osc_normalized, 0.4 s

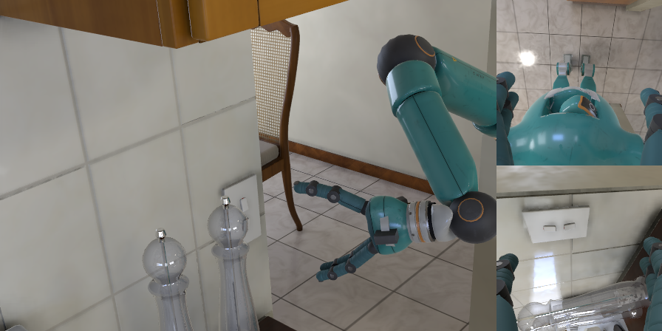R 570 -321 1115, 40 -89 -22, -9 20 -98, 126, tips 0 -75 145, 12 74 147, -12 74 147. L 304 -16 1233, 0 0 -100, 0 -100 0, 126, tips 0 75 145, 12 -74 147, -12 -74 147. Camera 1230 260 1624, -62 -67 -41, -71 70 -8

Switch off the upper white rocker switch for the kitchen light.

[-0.071, 0.098, 0.029, 0.000, 0.000, 0.000, -1.00, 0.000, 0.000, 0.000, 0.000, 0.000, 0.000, 0.000, 0.000, 0.000, 0.000, 0.000, 0.000, 0.000, 0.000, 0.000, -1.00, 0.000, 0.000, 0.000, 0.000, 0.000, 0.000, 0.000, 0.000, 0.000]
